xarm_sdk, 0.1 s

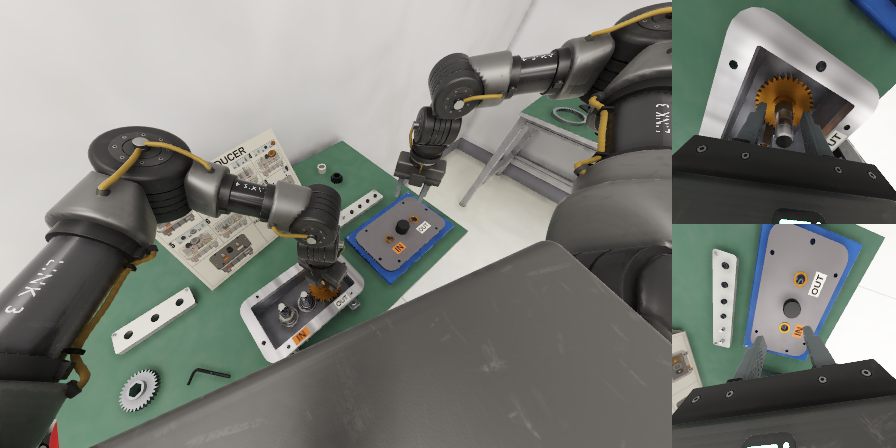R 430 -380 187, 0 0 -100, -68 -73 0, 52. L 330 -82 75, 1 0 -100, -83 -56 0, 48. Base. Camera 117 -28 659, 53 -22 -82, -38 -92 0
right.set_servo_cartesian([430.3, -380.2, 186.8, -180.0, 0.3, -42.9])
right.set_gripper_position(400)
left.set_servo_cartesian([330.2, -81.9, 74.7, -179.8, -0.3, -56.0])
left.set_gripper_position(368)
base.move(0.0, 0.0, 0.0)

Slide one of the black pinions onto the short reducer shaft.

right.set_servo_cartesian([430.3, -380.1, 186.9, -180.0, 0.3, -43.0])
left.set_servo_cartesian([329.9, -80.2, 117.1, -179.8, -0.2, -56.0])
base.move(0.2, 0.0, 0.0)
